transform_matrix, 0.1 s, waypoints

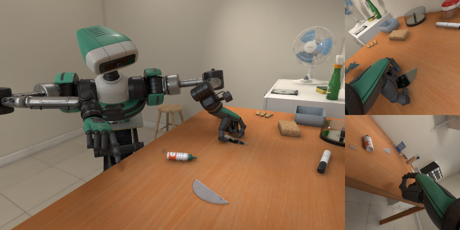R 644 -23 774, 43 -5 -90, 83 42 37, 0, tips 33 78 94, 28 110 122, 5 40 64, -10 37 59, -22 37 55. L 581 426 749, 22 5 -98, 27 -96 1, 33, tips 15 -14 109, 15 -80 110, 6 -44 74, -10 -40 66, -21 -39 59. Camera 1221 48 1077, -93 22 -30, 24 97 -3
right matrix: -0.363 0.829 0.426 0.644 0.904 0.424 -0.053 -0.023 -0.224 0.366 -0.903 0.774; gripper: 0.000; thumb: 0.033 0.078 0.094; index: 0.028 0.110 0.122; middle: 0.005 0.040 0.064; ring: -0.010 0.037 0.059; little: -0.022 0.037 0.055
left matrix: 0.938 0.270 0.216 0.581 0.266 -0.963 0.049 0.426 0.221 0.011 -0.975 0.749; gripper: 0.033; thumb: 0.015 -0.014 0.109; index: 0.015 -0.080 0.110; middle: 0.006 -0.044 0.074; ring: -0.010 -0.040 0.066; little: -0.021 -0.039 0.059

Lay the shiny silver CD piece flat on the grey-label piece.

right matrix: -0.357 0.837 0.414 0.644 0.908 0.415 -0.056 -0.023 -0.219 0.356 -0.909 0.774; thumb: 0.032 0.079 0.095; index: 0.029 0.110 0.121; middle: 0.005 0.040 0.065; ring: -0.010 0.038 0.059
left matrix: 0.942 0.260 0.213 0.581 0.256 -0.966 0.044 0.426 0.217 0.013 -0.976 0.741; gripper: 0.032; middle: 0.006 -0.043 0.075; little: -0.021 -0.038 0.060
